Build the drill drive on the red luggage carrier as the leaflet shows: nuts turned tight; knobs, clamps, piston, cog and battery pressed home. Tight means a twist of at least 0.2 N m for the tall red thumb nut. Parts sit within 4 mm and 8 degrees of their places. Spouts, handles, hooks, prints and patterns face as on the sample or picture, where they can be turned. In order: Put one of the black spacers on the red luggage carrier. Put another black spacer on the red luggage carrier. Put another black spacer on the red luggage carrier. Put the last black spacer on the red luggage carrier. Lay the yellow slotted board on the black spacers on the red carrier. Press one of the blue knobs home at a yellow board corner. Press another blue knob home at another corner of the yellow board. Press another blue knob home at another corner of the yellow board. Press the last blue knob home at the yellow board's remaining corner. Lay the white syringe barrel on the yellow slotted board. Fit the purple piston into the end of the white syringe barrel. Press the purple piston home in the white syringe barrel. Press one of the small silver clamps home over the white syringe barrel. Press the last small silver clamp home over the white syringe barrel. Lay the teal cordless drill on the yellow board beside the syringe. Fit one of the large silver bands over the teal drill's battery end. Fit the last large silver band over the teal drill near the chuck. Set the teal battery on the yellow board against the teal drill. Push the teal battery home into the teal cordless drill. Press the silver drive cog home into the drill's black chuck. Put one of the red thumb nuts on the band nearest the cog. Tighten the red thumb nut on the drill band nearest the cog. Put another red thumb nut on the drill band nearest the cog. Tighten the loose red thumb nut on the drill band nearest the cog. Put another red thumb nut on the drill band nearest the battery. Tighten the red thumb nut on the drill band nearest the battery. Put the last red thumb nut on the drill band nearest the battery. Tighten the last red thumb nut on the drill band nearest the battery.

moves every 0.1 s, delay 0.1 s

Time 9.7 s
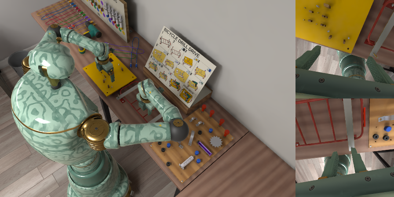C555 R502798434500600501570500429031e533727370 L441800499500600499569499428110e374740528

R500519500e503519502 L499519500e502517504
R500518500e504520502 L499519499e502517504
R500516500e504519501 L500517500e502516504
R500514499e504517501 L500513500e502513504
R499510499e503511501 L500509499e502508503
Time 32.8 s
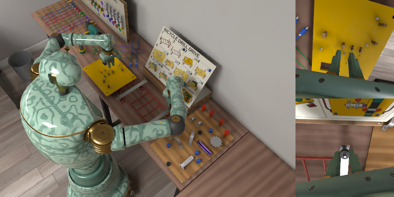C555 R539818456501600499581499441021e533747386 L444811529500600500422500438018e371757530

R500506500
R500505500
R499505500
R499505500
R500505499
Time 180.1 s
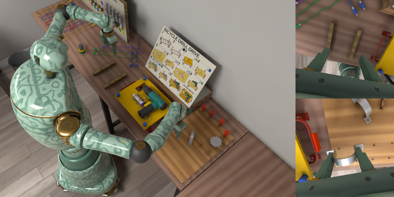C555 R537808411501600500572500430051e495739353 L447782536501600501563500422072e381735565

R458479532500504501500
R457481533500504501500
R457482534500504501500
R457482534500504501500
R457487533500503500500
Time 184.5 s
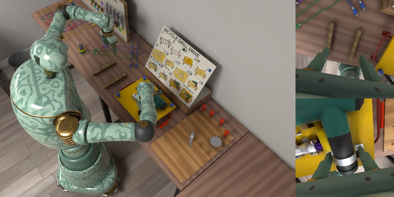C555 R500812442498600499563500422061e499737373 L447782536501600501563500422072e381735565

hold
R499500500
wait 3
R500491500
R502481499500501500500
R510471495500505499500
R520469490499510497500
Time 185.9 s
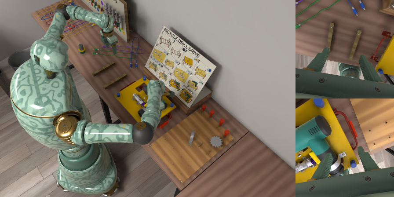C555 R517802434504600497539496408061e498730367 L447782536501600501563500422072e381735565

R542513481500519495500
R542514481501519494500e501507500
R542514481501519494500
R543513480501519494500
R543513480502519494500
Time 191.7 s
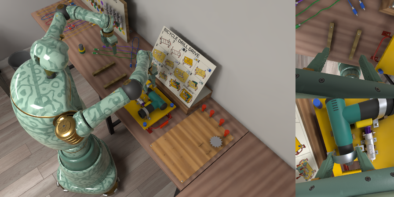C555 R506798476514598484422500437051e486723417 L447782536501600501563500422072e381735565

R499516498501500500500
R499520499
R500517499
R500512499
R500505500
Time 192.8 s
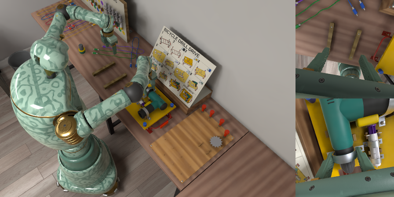C555 R506808476514598485422501437051e487729417 L447782536501600501563500422072e381735565

R500504500
R499505500
R499505500
R500505500
R500505499
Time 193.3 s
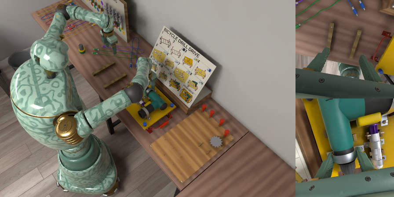C555 R506811476513598484422501437051e487730418 L447782536501600501563500422072e381735565

R499505499
R499504500
hold
hold
hold
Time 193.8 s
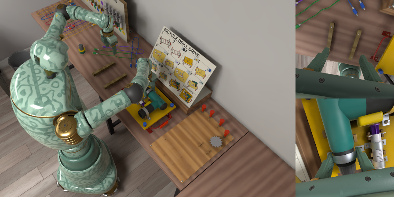C555 R506812476514598484422501437051e487732418 L447782536501600501563500422072e381735565

R499501500501500501510
R499500499
hold
R500498500
hold
hold
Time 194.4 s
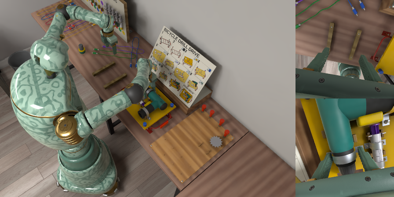C555 R506813476513598485422500437061e487731418 L447782536501600501563500422072e381735565

hold
hold
R499492499 L497502502500501501500
R499482498 L494505505501503503500
R500470490500498500500 L488509509502506506500
R501462479501496501500 L483513512503509508487
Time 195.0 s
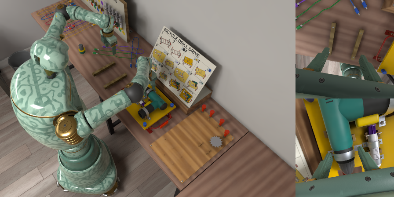C555 R505807475513598485423501437061e487729417 L445784538498600502560503420072e380735566

R500466465502495503500e510467460 L479517515503511511500
R500474454502493504500e512473449 L476520518503513513500
R501482448501492504500 L474521520502514513500
R501487446502492504500 L474521520502514513500
R500489446502493504500 L474521520502513514500
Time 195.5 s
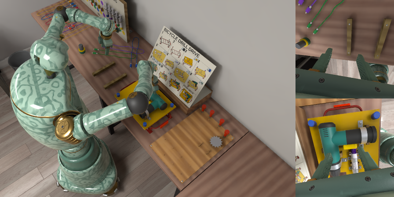C555 R506793454510599490431500428061e493715394 L433794547478597509538517409059e377738566

R500489445502493504500 L474521521501513515500
R501489445501492504500 L474520520500513515500
R501489444501492504500 L474521520500513515500
R500489445502492503500 L475520520499512514500
R500489446502492503500 L475519520498511515500
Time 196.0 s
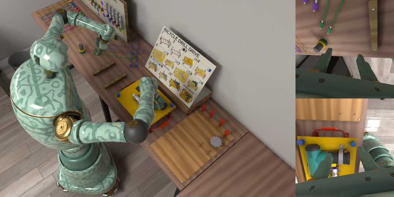C555 R507787425505600496442499418061e492713361 L420806559455588518509524403059e375743566

R501490447502493503500 L475519520498512515500
R501491451502493503500 L475520520498512515500
R500493462501494503500 L475520520497511516500
R499495475500497502500 L475519520496510516500
R500498488 L475519521496510516500
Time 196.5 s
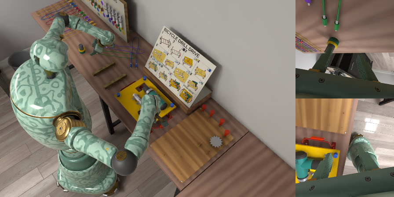C555 R507782402501600500452501412061e482719334 L407815568438575524485519403059e375748566

L476519520496509515500
R500500499 L478517518495508514500
R500500499500499500500 L482514514496507512500
L488509510498505508500
R500500500500500500500 L493505506498503505500
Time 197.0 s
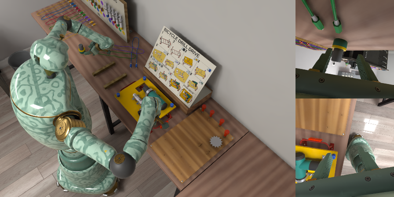C555 R507782399501600500453500412061e481720331 L395826579423556530466502406059e376754565

L497502503499501502500
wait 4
R499499500
L500500499
hold
hold
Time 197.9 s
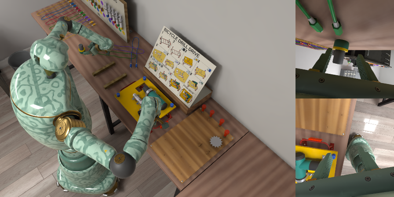C555 R507782399501600500453500412061e481720331 L394827580422555530464500407059e377755565

hold
L498501503
L494502507
L489504511
L483508513
L480512512
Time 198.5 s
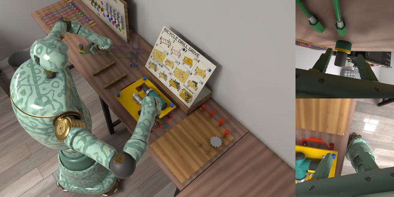C555 R507782399501600500453500412061e481720331 L391828584422555530464500407059e375756565

L480513509
L485510506
L491505503
L495502502
hold
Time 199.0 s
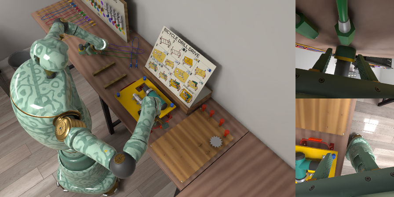C555 R507782399501600500453500412061e481720331 L383833587422555530464500407059e370758564

hold
L500500499500500500460
L500500499500500500460
L500499500500500500460
L500499500500500500490
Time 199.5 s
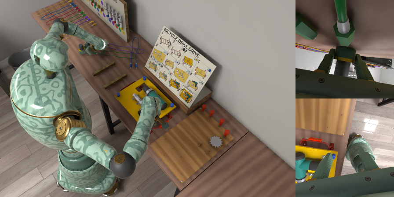C555 R507782399501600500453500412061e481720331 L383834587422555530464500407046e369758564

L500499500500500500490
L500499500500500500490
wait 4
L500494499
L502489496
L508485489496502500500
L514483481491503500500
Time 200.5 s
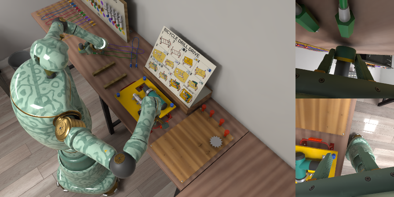C555 R507782399501600500453500412061e481720331 L383831586422555530464500407046e369756565

L521484472486505500500
L526487466483506500500
L528490463482507500500
L528492463482508499500e521494501
L529492463482508498500e524493500
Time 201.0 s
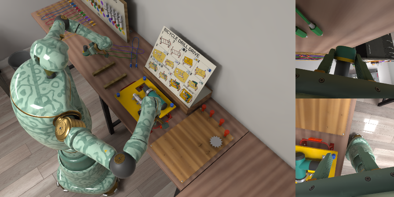C555 R507782399501600500453500412061e481720331 L396824570426563522453475415046e373753565

L529491463483508498500e525492499
L529491462483508498500e526493498
L529492462482508498500e526496497
L529492462482509498500
L529492463483509497500
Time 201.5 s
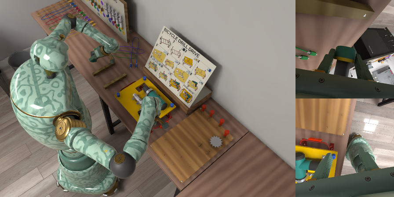C555 R507782399501600500453500412061e481720332 L411819550431571512440452435046e385750565

L529491463483509496500
L529491462483509496500
L529492463484510496500
L529492463484510495500
L529491462484510495500
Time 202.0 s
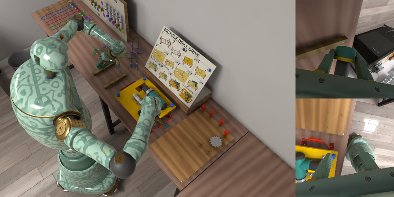C555 R507782399501600500453500412061e481720331 L427815530437577501427441464046e398750561

L528491462484510495500e522510489
L529491463484510494500
L529492463484510494500
L529492463485510494500
L529491463485510493500
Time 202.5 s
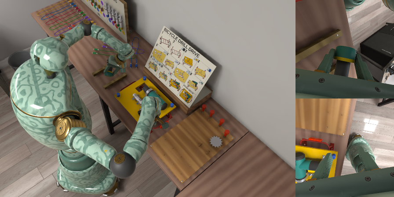C555 R507782399501600500453500412061e481720331 L442810510443582489418443497046e411754555

L529491463485510492500
L529491462485511492500
L529491463486511492500
L529491463487511492500e522513476
L529491463486511491500
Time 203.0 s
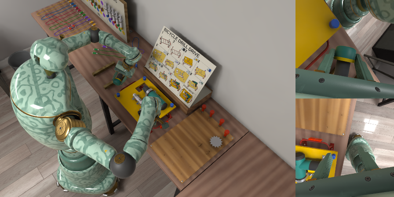C555 R507782399501600500453500412061e481720332 L458806490451584478414457528046e423759545

L529491463486511491500
L529491462487511491500
L529491462487510490500
L529491462487510489500
L529491464488510489500
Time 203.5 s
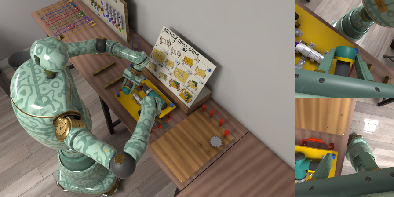C555 R507782399501600500453500412061e481720332 L473801470459584466418482554046e435764530

L529491463488511489500
L529491463488511489500e515507460
L530491463488511489500
L529491463489510488500
L525493467490508489500
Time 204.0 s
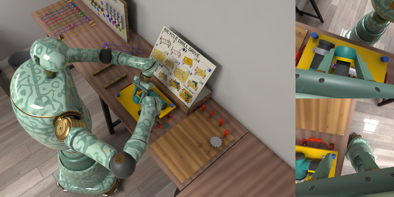C555 R507782399501600500453500412061e481720332 L489796450466583455430510571046e444767509

L521496473492507491500
L515501482495504494500
L509503489498502496500
L504503496
hold
